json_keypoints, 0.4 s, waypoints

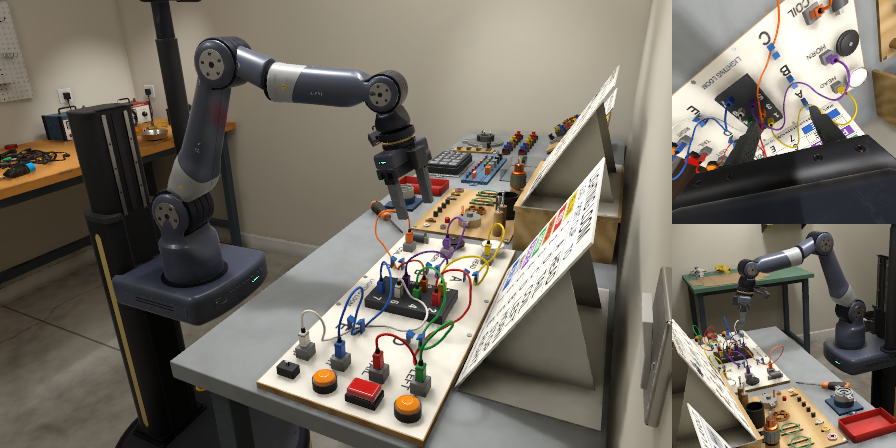R 611 78 180, 23 5 -97, 28 95 12, 72. Base. Camera 924 -781 511, -46 81 -37, 88 48 -6
{"arm": {"points": [582.9, 72.1, 296.5, 598.3, 34.4, 174.7, 623.7, 121.7, 185.3]}, "base": [0.0, 0.0, 0.000]}

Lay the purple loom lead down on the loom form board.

{"arm": {"points": [545.0, 58.4, 326.0, 579.7, 3.4, 206.2, 577.8, 132.5, 216.4]}, "base": [0.0, -0.1, 0.000]}
